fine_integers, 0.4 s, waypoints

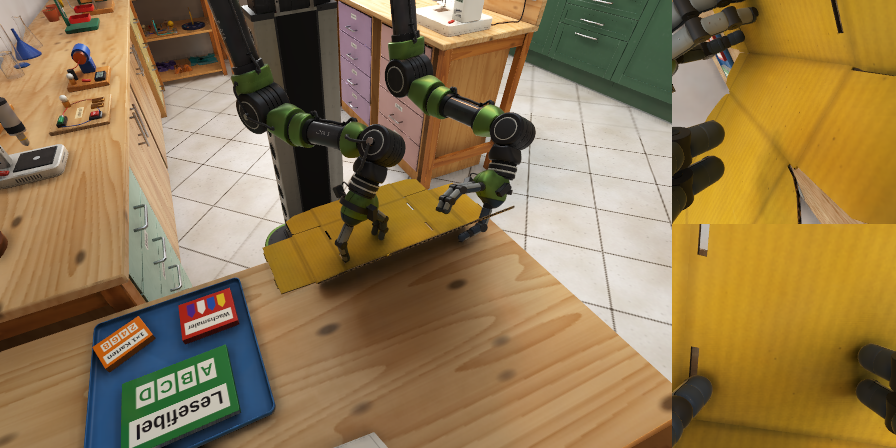R 496 -74 798, 3 5 -100, -31 95 3, 86, tips 0 -52 145, 12 51 146, -12 51 147. L 567 118 848, 17 -91 -37, 42 41 -81, 70, tips 0 44 145, 12 -43 147, -12 -43 147. Base. Camera 1006 -332 1407, -68 26 -69, 40 92 -5
49591,-7407,79786,-4895,30610,631,8592,0,-5194,14546,1151,5148,14641,-1152,5069,14674,56710,11846,84778,3773,22908,-14789,6999,0,4398,14536,1152,-4311,14674,-1152,-4311,14674,0,0,0

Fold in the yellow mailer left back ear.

49366,-7484,78550,-4902,30581,364,8374,0,-5114,14543,1151,4676,14887,-1152,5049,14686,53382,14315,83896,3583,22987,-12023,7003,0,4383,14610,1151,-4339,14676,-1152,-4340,14676,10,-2,-1
